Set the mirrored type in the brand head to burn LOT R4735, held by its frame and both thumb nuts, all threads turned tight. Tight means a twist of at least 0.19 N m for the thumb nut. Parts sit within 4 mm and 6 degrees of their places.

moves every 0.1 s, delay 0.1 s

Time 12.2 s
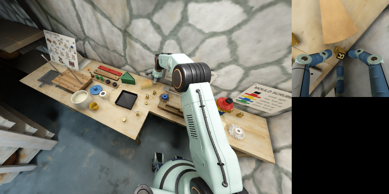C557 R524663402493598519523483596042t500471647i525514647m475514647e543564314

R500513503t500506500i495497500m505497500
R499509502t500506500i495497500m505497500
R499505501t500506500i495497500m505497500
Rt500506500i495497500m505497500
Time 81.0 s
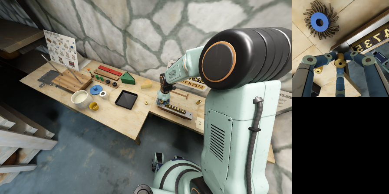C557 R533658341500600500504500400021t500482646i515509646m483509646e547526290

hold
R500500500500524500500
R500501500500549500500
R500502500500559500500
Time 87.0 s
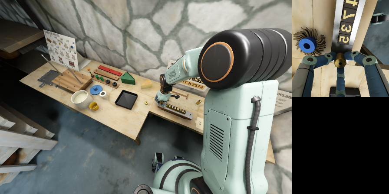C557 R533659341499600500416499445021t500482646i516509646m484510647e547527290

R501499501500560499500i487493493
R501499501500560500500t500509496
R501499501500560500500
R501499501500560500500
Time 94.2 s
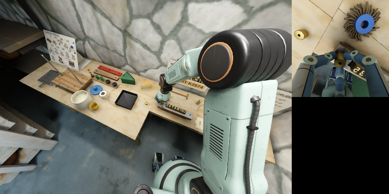C557 R533659341500600500588500452023t500480647i516507646m482509646e547527290

R501500500500466500500t500496500i504503500m496502500
R501500500500444500500
R500500500500441500500t500498500m499500500
R499500500500441500500i501502500m500501500
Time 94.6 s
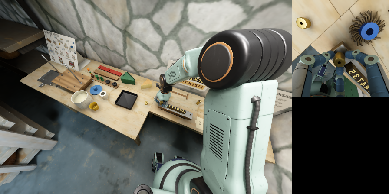C557 R533659341500600500598500518031t500476647i520510646m479511646e547527290

R500500500500440500500m500501500
R500500500500440500500i501501500
R500500500500440500500
R500500500500441500500
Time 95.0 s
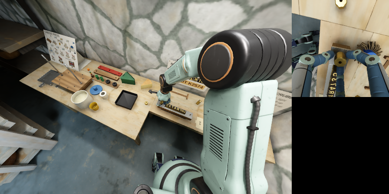C557 R533659341500600500547500588032t500476647i521511646m479511646e547527290

R500500500500441500500i500501500
R500500500500441500500
R500500500499441500500
R500500500499441500500
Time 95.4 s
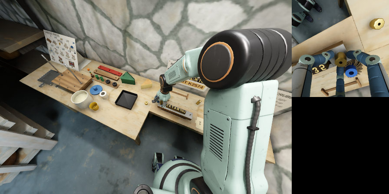C557 R533659341500600500461500592032t500476647i521512646m479512646e547527290

R500500500500440500500
R500500500500440500500
R500500500500440500500
R500500500500441500500
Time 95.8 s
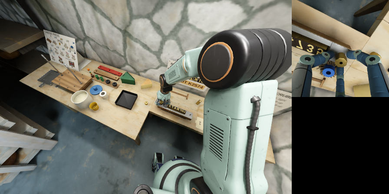C557 R533659341500600500404500527032t500476647i521512646m479512646e547527290

R500500500500440500500
R500500500500440500500
R500500500500441500500
R500500500500440500500
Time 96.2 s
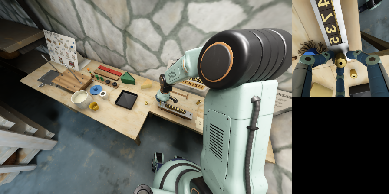C557 R533659341500600500419500442032t500476647i521512646m479512646e547527290

R500500500500440500500t500506499i497498500m504498500
R500500500500440500500
R500500500500445500500t500506499i497498500
R500500500500465500500t500505500i497498500m500501500
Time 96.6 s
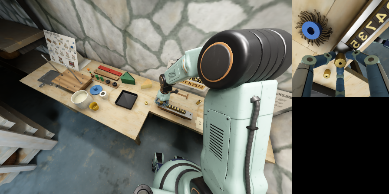C557 R533659341500600500493500400025t500481646i518511646m481510647e547527290

R500500500500487500500t500499500i497498500
Rt500499500i497498500
Rt500503499i498499499m503498499
R500500500500505500500t500508498i494496497m508495497
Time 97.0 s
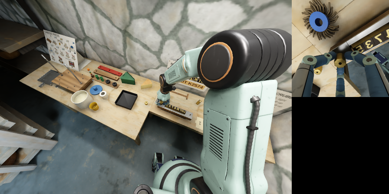C557 R533659341500600500505500400024t500481647i516509647m481511646e547527290

R500500500500525500500t500507498i495497497m507496497
R500501500500547500500t500507497i493496497m507496497
R500500500500558500500t500508497i491496496m508494496
R500500500500560500500t500508496i490495495m509493495
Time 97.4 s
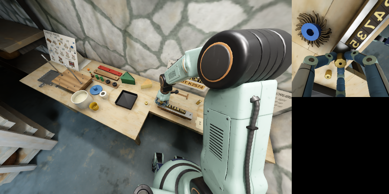C557 R533659341500600500448500414022t500483647i516509646m483511646e547527290

R500500500500560500500t500509496i488494494m510492495
R500500500500560500500t500510495i487494493m511491494
R500500501500559500500i486493493m512491494
R500500501500560500500t500510495
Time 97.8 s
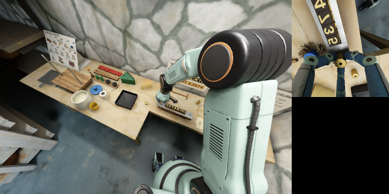C557 R533659341500600500401500487021t500484646i516509646m484511646e547527290

R500500501500560500500i486494493
R500500501500559500500
R500500502500560500500
R501500502500559500500i487495494
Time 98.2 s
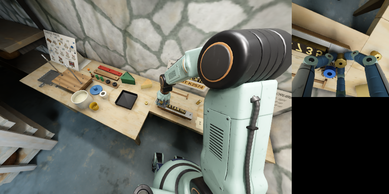C557 R533659341500600500428500570021t500483646i516509646m484511646e547527291

R501500501500560500500
R501500501500561500500
R501500501500559500500i485495493m510491494
R502499501500560499500
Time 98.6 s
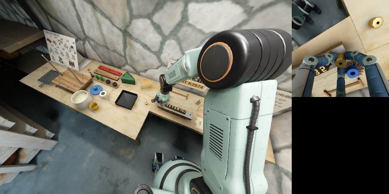C557 R533659341500600500510500600021t500483646i517509646m484511646e547527290

R502499501500560499500
R502500501500560500500
R502500500500559500500
R502499500500560500500
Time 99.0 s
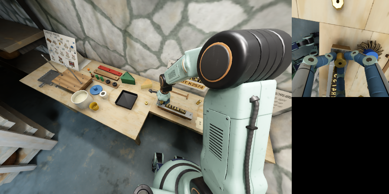C557 R533659341500600500583500555021t500482646i516508646m484510646e547527291

R502499500500561500500
R502500499500559500500t500509496i490497495m508494496
R501500499500560499500t500503499i497499499m503498499
R501499499500551499500t500499500i501501500m499501500
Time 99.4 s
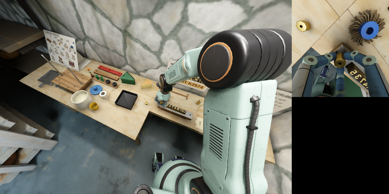C557 R533659341500600500595500469021t500482647i516508646m483510646e547527290

R501499499500510500500t500497500i503502500m498502500
R501500500500466500500t500496500i504502500m497502500
R500500500500445500500
R500500500500440500500i501501500m499500500
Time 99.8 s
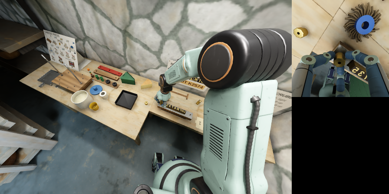C557 R533659341500600500600500496030t500477647i520510646m481512646e547527290

R500500500500440500500t500499500
R500500500500440500500i500501500m499500500
R500500500500440500500i501501500
R500500500500441500500
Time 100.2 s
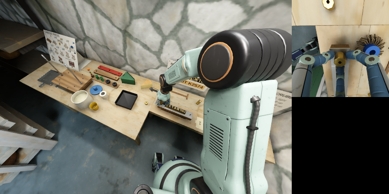C557 R533659341500600500565500576031t500476647i520511646m480512646e547527290

R500500500500441500500
R500500500500440500500
R500500500500440500500t500499500
R500500500500441500500i500501501
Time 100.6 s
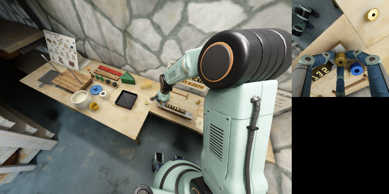C557 R533659341500600500482500598032t500476647i521512646m479512646e547527290

R500500500500441500500
R500500500500440500500
R500500500500440500500
R500500500500439500500
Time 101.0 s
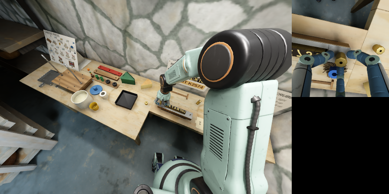C557 R533659341500600500412499548033t500475647i521513647m479512646e547527290

R500500500500440500500
R500500500500440499500
R500500500500440499500
R500500500500441500500
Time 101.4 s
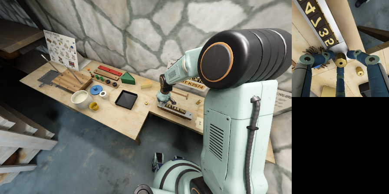C557 R533659341500600500408500461033t500475647i521513647m479512646e547527290

R500500500500440500500
R500500500500440500500t500506500i495497500m503498501
R500500500500440500500
R500500500500445500500t500506499i495497499m504498500
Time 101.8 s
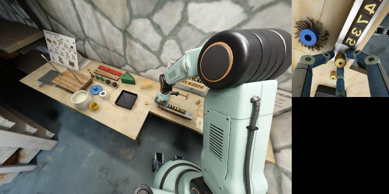C557 R533659341500600500473500404026t500480647i518511647m481511647e547527290

R500500500500465500500t500506500i495497500m505497500
Rt500501500i495497500m502500500
Rt500502499i497498499m505499498
Rt500507496i493495495m510496495
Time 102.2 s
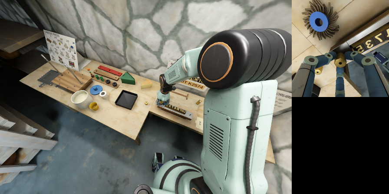C557 R533659341500600500504500400022t500481647i515509647m482509647e547527290

R500500500500500500500t500509496i491494494m513494494
R500500500
R500500500500513500500
R501500500500536500500m511495495
R501500500500552500500
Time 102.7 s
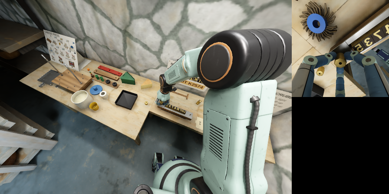C557 R533659341500600500480500402021t500482647i515509646m483510647e547527290

R501500500500558500500t500508496i490494495
R500500500500558500500t500509496i488493494m512493494
R500500500500559500500t500510495i487493493m514492493
R500499500500559500500t500511495i486492492m514491492
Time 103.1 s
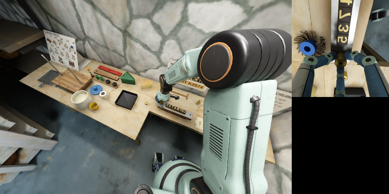C557 R533659341500600500412500453021t500482646i516509646m483510647e547527290

R501499500500559500500
R501499500500559500500
R500499500500559500500i486493493m513491493
R500499501500558500500
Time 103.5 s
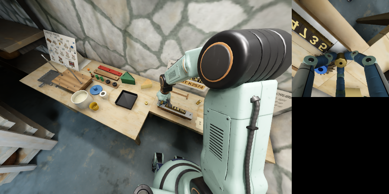C557 R533659341500600500407500537021t500483646i516509647m484510647e547527290

R500499501500559500500
R501499501500559500500
R501499501500558500500
R501499501500558500500
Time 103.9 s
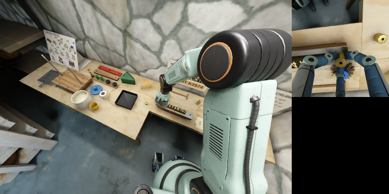C557 R533659341500600500470500595021t500482646i517509647m484509646e547527291

R501499501500558500500i484494492m512492493
R501499501500558500500
R501499501500558500500
R501499501500559500500
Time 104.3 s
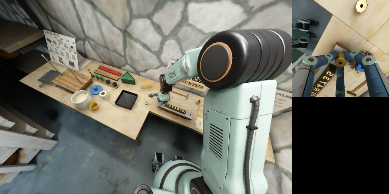C557 R533659341500600500554501584021t500482647i516508646m484509646e547527291

R501499501500558499500
R501499500500559499500
R501499500500559500500
R502499500500558500500
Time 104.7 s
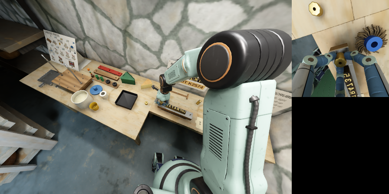C557 R533659341500600500599500513021t500482647i516508646m484508646e547527291

R502499500500559499500
R501499500500558499500t500506497i492497496m506497497
R501499500500559500500t500501500i501500500m501500500
R501499500500533500500t500498500i502502500m498501500
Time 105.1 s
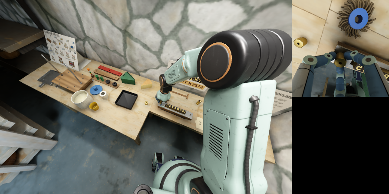C557 R533659341500600500573500432022t500481647i516507646m483510647e547527291

R501499499500485500500t500496500i503504500m496500500
R500500500500452500500t500495499i504504500m495501499
R500500500500442500500t500496499
R500500500500440500500t500498500m499502500
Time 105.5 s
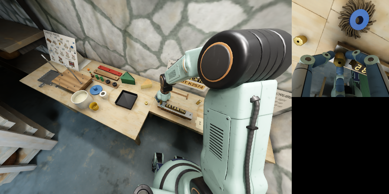C557 R533659341500600500597500475032t500476646i520511646m479511646e547527290

R500500500500440500500
R500500500500440500500
R500500500500440500500
R500500500500440500500
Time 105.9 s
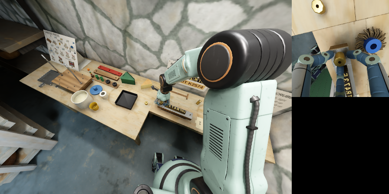C557 R533659341500600500580500561032t500475647i521512646m480511646e547527290

R500500500500440501500
R500500500500441501500t500505500i496498500m504498500
R500500500500441500500
R500500500500453500500t500505500i496498500
